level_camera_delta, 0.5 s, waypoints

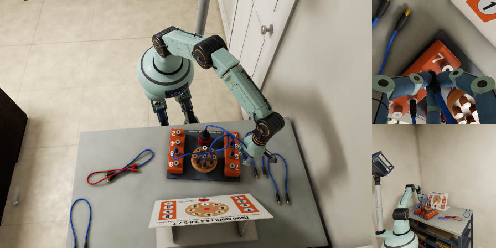R 249 1067 433, -16 98 -9, -96 -17 -21, 7, tips 0 -12 143, 10 6 143, -10 5 143. Base. Camera 1213, 0 87 49, 100 0 0

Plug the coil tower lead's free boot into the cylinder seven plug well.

R455515490496520498528t500530477i465479465m537481464 B500500500
